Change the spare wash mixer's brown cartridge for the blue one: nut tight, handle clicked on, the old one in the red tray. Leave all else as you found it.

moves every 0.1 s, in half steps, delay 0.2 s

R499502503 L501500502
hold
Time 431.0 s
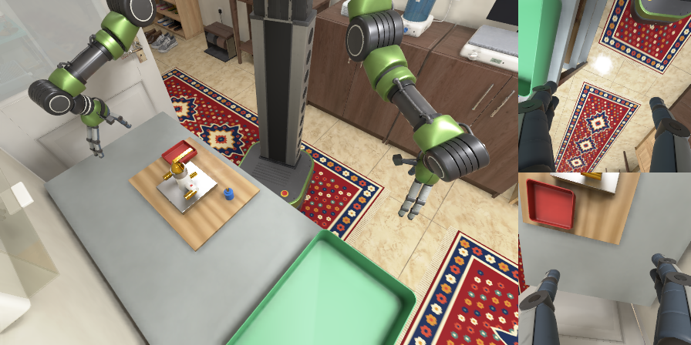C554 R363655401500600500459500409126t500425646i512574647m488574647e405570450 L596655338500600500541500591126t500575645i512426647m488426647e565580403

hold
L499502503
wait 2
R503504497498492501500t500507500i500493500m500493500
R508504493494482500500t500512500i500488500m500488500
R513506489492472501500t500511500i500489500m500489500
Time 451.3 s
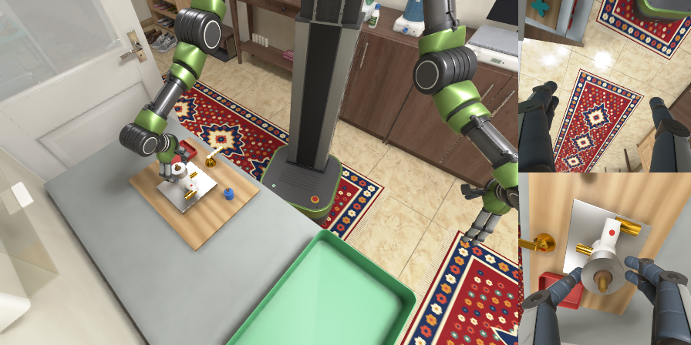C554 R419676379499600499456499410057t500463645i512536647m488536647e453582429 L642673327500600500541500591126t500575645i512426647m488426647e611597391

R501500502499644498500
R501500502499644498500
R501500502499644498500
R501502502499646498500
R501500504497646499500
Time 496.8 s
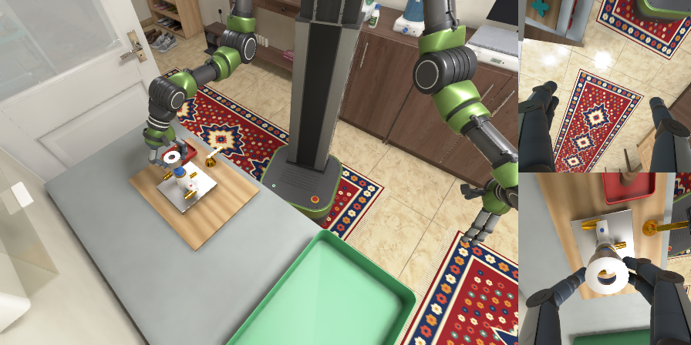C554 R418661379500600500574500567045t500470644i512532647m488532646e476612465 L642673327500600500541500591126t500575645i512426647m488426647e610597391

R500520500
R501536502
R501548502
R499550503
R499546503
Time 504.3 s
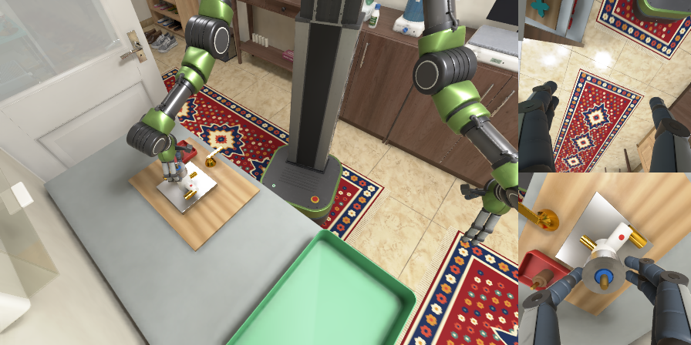C554 R418675379501600499512499401056t500463646i512536646m488536646e459588433 L642673327500600500541500591126t500575645i512426647m488426647e610598391

R499502503501354502500
R499502503501354502500
R497500505499354503500
R499500503499354503500
R499500503499354503500
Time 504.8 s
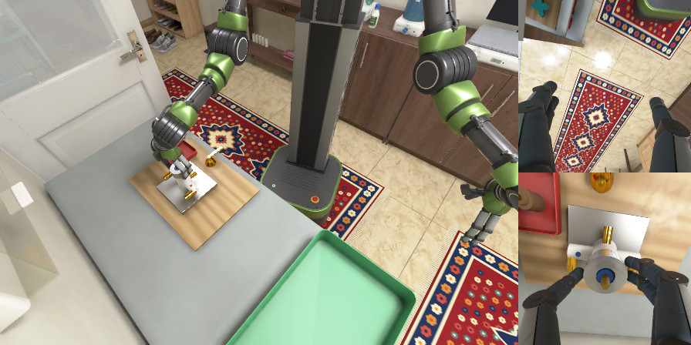C554 R418675379501600500592499461056t500463646i512536646m488536646e470603447 L642673327500600500541500591126t500575645i512426647m488426647e610597391

R499500503499358503500t500504499i500496500m500496500
R496500501497370503500t500505499m500495500
R496500501496388501500t500505500i500496500
R496500499496426501500t500504500i500496500m500495500
R496500501497460503500t500507499i500494499m500494499
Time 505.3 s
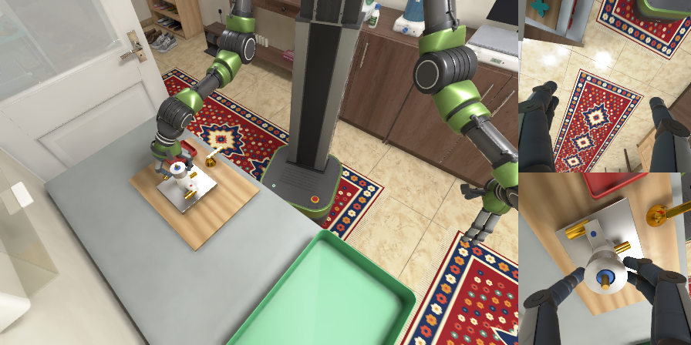C554 R419675379501600501583499556050t500466645i512534646m488533646e476611462 L642673327500600500541500591126t500575645i512426647m488426647e610597391

R496502501t500523492i500480495m500481495
R496502501500496500500t500536484i500469490m500469490
hold
Rt500532487
Rt500529489i500471492m500471492
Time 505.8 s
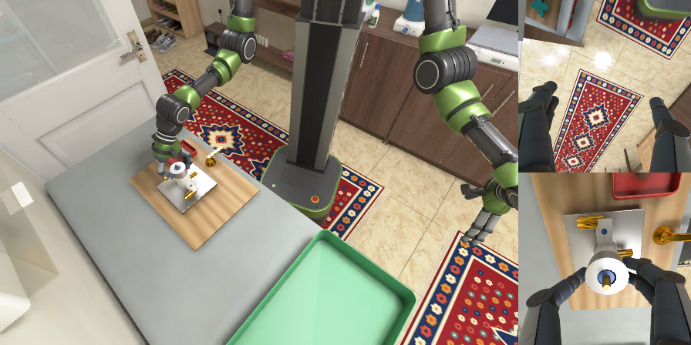C554 R419675379500600500566500575044t500471644i512532646m488532646e476612466 L642673327500600500541500591126t500575645i512426647m488426647e610597391

R497500503498516501500t500527490i500473493m500473492
R497502503500544500500t500526491i500474493m500474493
R497502505500580500500
R497502505500612500500t500525491i500475493m500475493
R499502504501632502500i500476494
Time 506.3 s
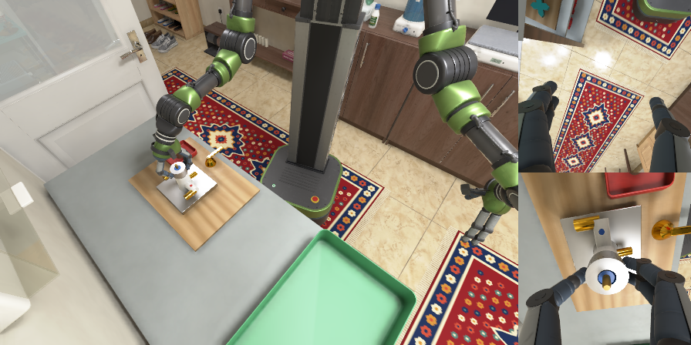C554 R418675379501600500576499565044t500471644i512532646m488532646e476612465 L642673327500600500541500591126t500575645i512426647m488426647e610597391

R499502503501642502500
R499502503501644504500t500525492i500477494m500477494
R499502503501646502500
R499502503501646502500
R499502503501646502500
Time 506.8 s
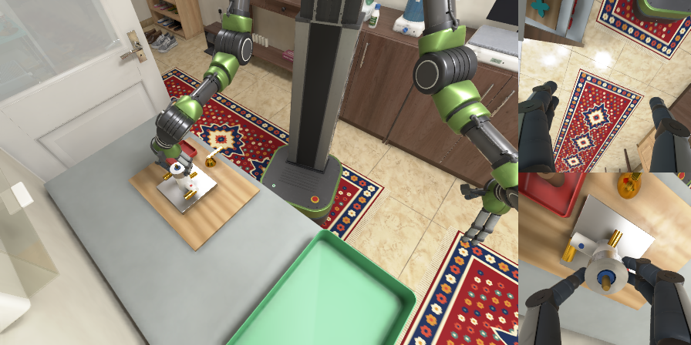C554 R418675380501600500597499477044t500470644i512532646m488531646e474608454 L642673327500600500541500591126t500575645i512426647m488426647e610597391

R499502503503646501500
R499502503502646499500
R498502501502646499500
R500502500501646497500i500478494m500478494
R500502500499646498500
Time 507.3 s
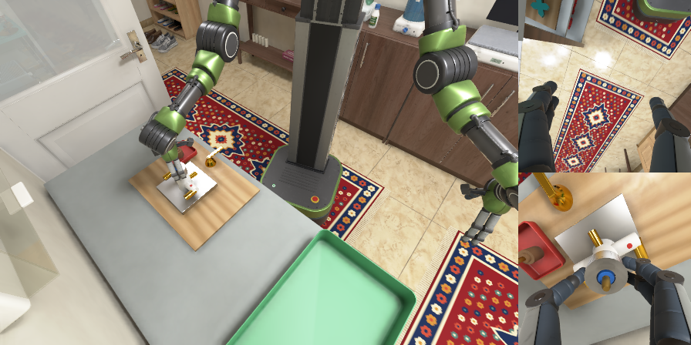C554 R419675380500600499529500404044t500470644i512531646m488531646e464595437 L642673327500600500541500591126t500575645i512426647m488426647e610597391

R500502500499646498500m500479494
R500502500499648498500i500479495
R497502499499648498500
R497502499499648498500
R497502499497646499500
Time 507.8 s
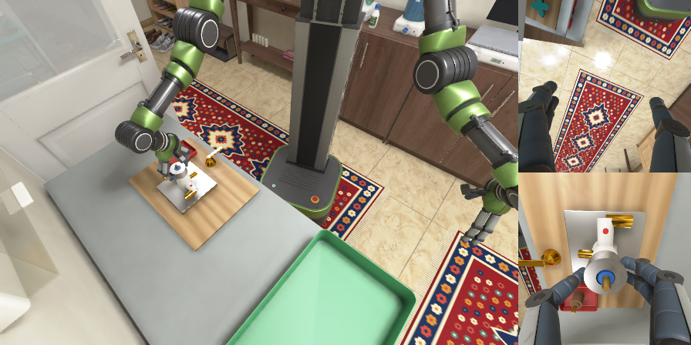C554 R419675380499600500433499426044t500469644i512531646m488530646e452582431 L642673327500600500541500591126t500575645i512426647m488426647e610597391

R497502499495646497500
R497502499496648499500
R497502497496648499500
R497502497496648499500
R495502497496648499500
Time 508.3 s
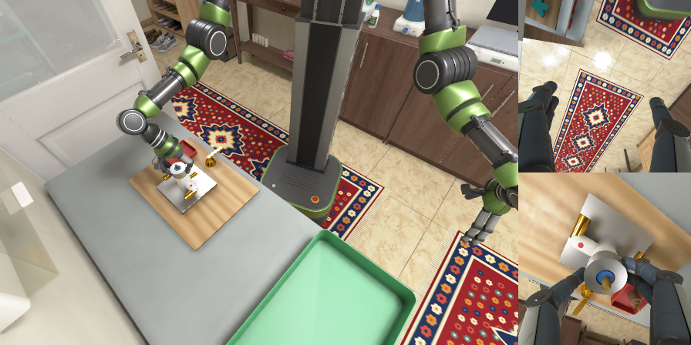C554 R419675380499600502402498521044t500469644i512530646m488530646e454596445 L642673327500600500541500591126t500575645i512426647m488426647e611597391

R496502499496648499500
R496502499496648501500
R496502499496648501500
R496502499495638504500
R494502500495622504500
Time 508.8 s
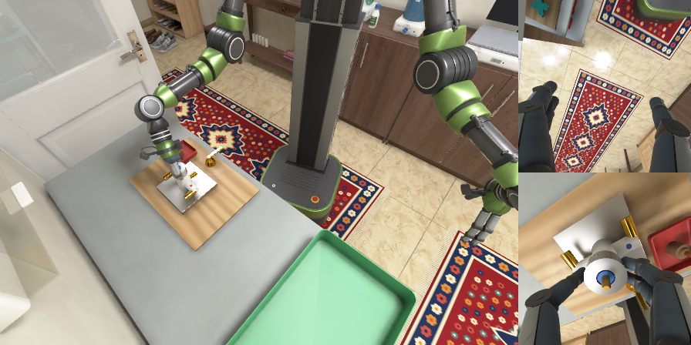C554 R419675379501600503469498595044t500469644i512531646m488530646e466608460 L642673327500600500541500591126t500575645i512426647m488426647e610597391

R496502499495594504500t500513497i500490498m500490498
R496502499496562501500t500499500i500499500m500499500
R496502499496534501500t500498500i500501500m500501500
Rt500497500i500502500m500502500
Rt500497500i500503500m500503500
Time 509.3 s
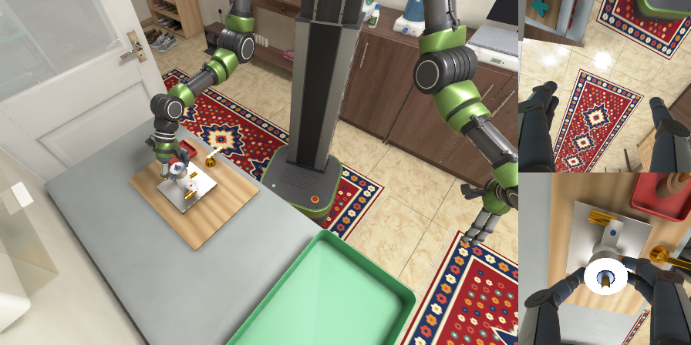C554 R419675379501600500540499592047t500468645i512532646m488532646e474612466 L642673327500600500541500591126t500575645i512426647m488426647e610597391

hold
Ri500502500
hold
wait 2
R499502503500468500500
R499502503502434499500
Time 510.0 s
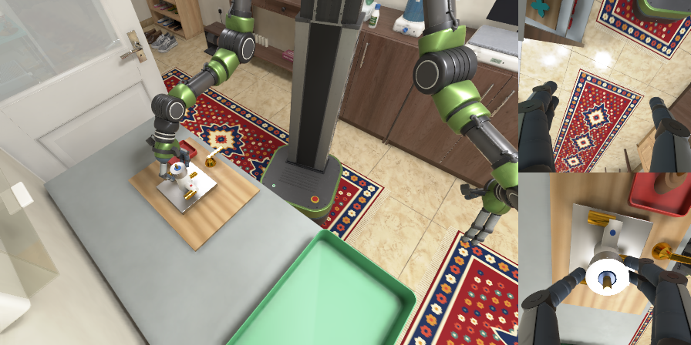C554 R418675379500600500543500590054t500464645i512536646m488536647e475612466 L642673327500600500541500591126t500575645i512426647m488426647e610597391

R501500502500396500500
R501500502500374500500t500499501m500501500
R500500500497362499500t500498501i500501500
R498500501497356499500
R500500500497354499500
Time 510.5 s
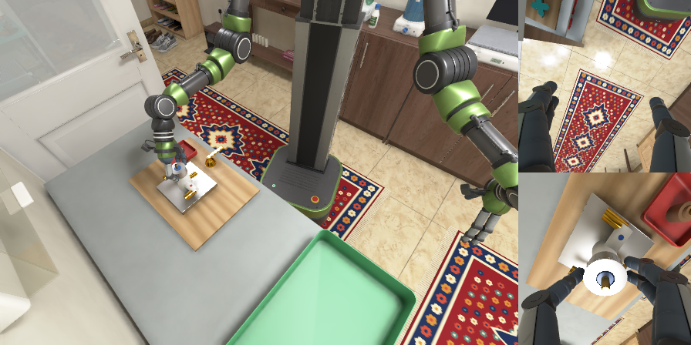C554 R419676379500600502496498600055t500464645i512536646m488536647e471611464 L642673327500600500541500591126t500575645i512426647m488426647e610597391

R500498500497354499500
R501498502497354497500
R501498502499354496500
R501500504501354497500
R501500504501354497500
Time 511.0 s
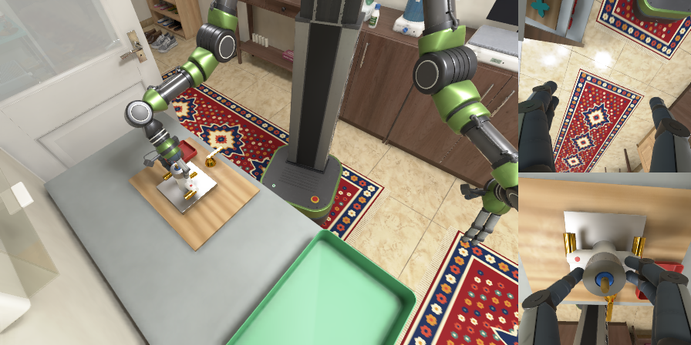C554 R419676379499600500412499548057t500463645i512536646m488536646e459602452 L642673327500600500541500591126t500575645i512426647m488426647e610597391

R501498504501356497500
R501498504501356497500
R501498504501354497500
R501498504502354499500
R501498504502354499500
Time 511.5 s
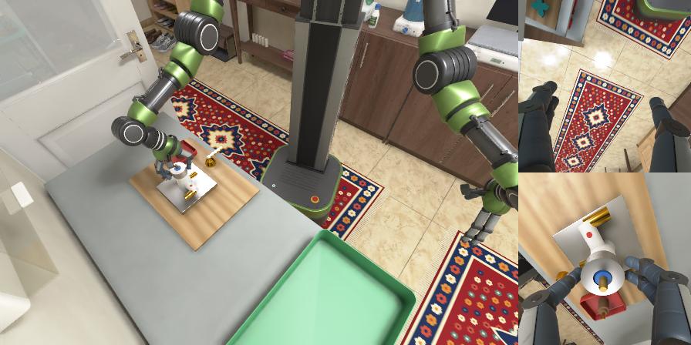C554 R418676380499600500414499448057t500462646i512536646m488536646e450585435 L642673327500600500541500591126t500575645i512426647m488426647e610597391

R501500504502354499500
R501500504502354499500
R499500504501356502500
R499500504501356502500
R499502504501356502500
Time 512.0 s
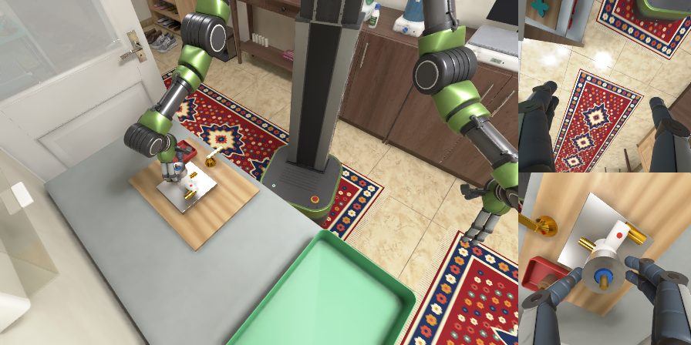C554 R418675379501600499502499400057t500462646i512536646m488536646e458587432 L642673327500600500541500591126t500575645i512426647m488426647e610598391

R499502504501354502500
R497502505501354502500
R497500503501354502500
R499500503501354502500
R499500503499354503500
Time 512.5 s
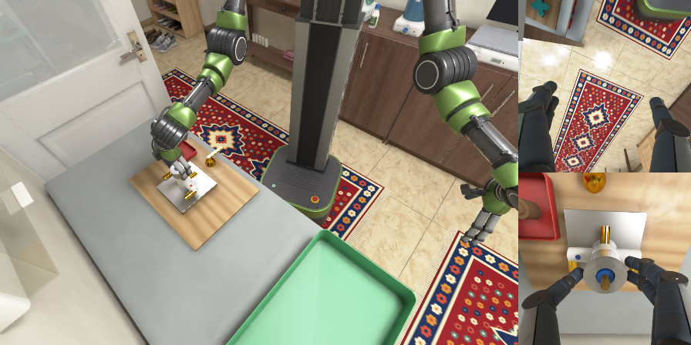C554 R418676379501600500587499451057t500462646i512536646m488536646e471604447 L642673327500600500541500591126t500575645i512426647m488426647e610597391

R499502503499358503500t500504500i500496500m500496500
R496500501497370503500t500505500i500495500m500495500
R496500499496388501500t500505500m500495500
R496500499496426501500t500505500i500495500m500495500
R496500501496460501500t500516496i500488498m500488498
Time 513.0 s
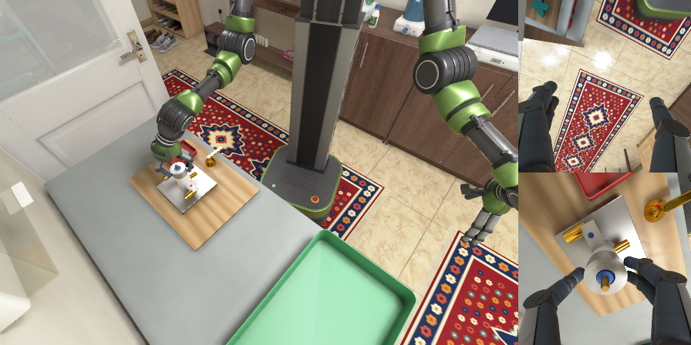C554 R419675379501600501587498549052t500465646i512534646m488534647e476611462 L642673327500600500541500591126t500575645i512426647m488426647e610597391

Rt500530488i500475493m500476493
Rt500536483i500469489m500469489
Rt500530487i500472491m500473491
Rt500526490i500475493m500475493
R497500503500516500500t500523492i500477494m500478494
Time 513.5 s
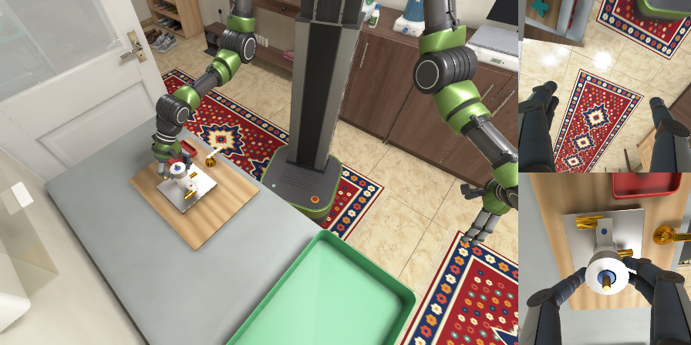C554 R419675379500600500566500575044t500471644i512532646m488532646e476612465 L642673327500600500541500591126t500575645i512426647m488426647e610597391

R497502503500544500500t500522492i500479494m500479494
R497502503500580500500t500522493i500479495m500480495
R497502503501612502500i500480495
R497502505501632502500
R497502505501642502500
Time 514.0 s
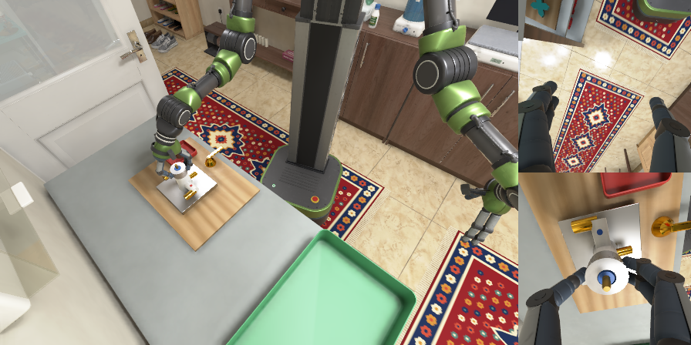C554 R418675379501600500580499560045t500470644i512532646m488532646e476612464 L642673327500600500541500591126t500575645i512426647m488426647e610597391

R499502504501644502500
R499502503501646502500
R499502503501646502500
R501502502501646502500
R501502502503646501500
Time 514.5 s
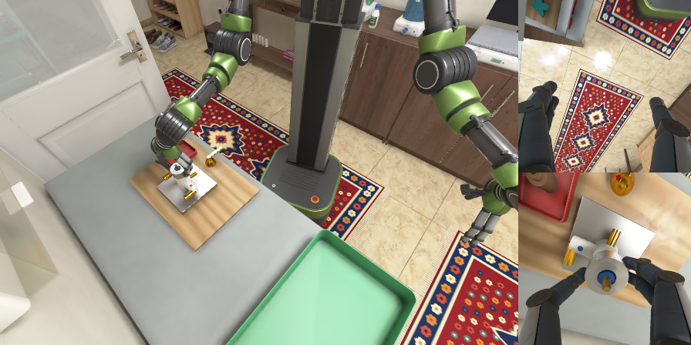C554 R418676380501600500594499467045t500470644i512532646m488532646e472606451 L642673327500600500541500591126t500575645i512426647m488426647e610597391

R500502500502646499500
R500502500502646499500
R500500500502646499500
R500500500499646498500t500524492i500480495m500480495
R500500500499646498500
